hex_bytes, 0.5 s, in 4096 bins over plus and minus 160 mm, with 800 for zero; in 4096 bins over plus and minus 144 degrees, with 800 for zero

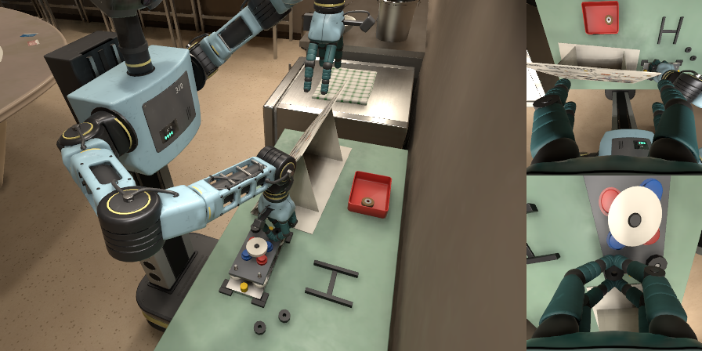R 4 667 532, 0 100 0, -87 0 50, 0, tips 19 -6 130, 19 5 130, -19 6 130, -19 -5 130. L 120 328 703, 0 100 0, -37 0 -93, 112, tips 19 66 131, 19 -66 131, -19 -66 131, -19 66 131. Base. Camera 729, -3 67 75, 100 5 0

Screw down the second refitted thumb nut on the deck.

7F78068027FF7FEB3DFFF800800800800800800800800800800800800800800800800800800000800800800800800800800800800800800800800800800
